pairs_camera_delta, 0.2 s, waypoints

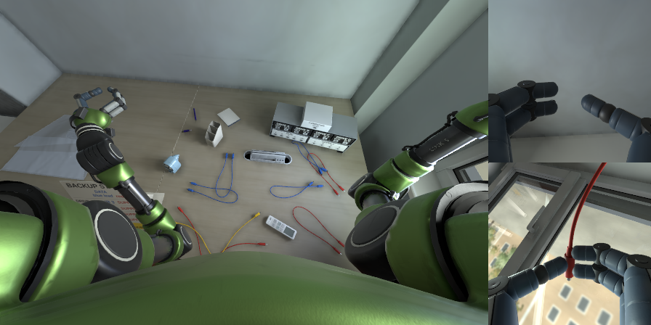R 638 69 272, 63 75 18, 27 -43 86, 4, tips 0 -11 128, 12 11 131, -12 10 130. L -432 -231 513, 10 -93 35, -99 -13 -6, 25, tips 0 21 129, 12 -21 131, -12 -20 131. Base. Head 0 62. Camera 1626, 0 -47 -88

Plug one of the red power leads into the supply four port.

R: position x=+0 y=+0 z=+0 rotation rx=+0.0 ry=+0.1 rz=+0.0 grip=-4 thumb thumb_x=+0 thumb_y=+9 thumb_z=-5 index index_x=+0 index_y=-9 index_z=-5 middle middle_x=+0 middle_y=-8 middle_z=-5 | L: position x=+0 y=+0 z=+0 rotation rx=+0.0 ry=+0.1 rz=+0.0 thumb thumb_x=+0 thumb_y=+0 thumb_z=+0 index index_x=+0 index_y=+0 index_z=+0 middle middle_x=+0 middle_y=+0 middle_z=+0 | base forward=+0 left=+0 turn_left=+0.0 | head pan=-0.1 tilt=+0.0
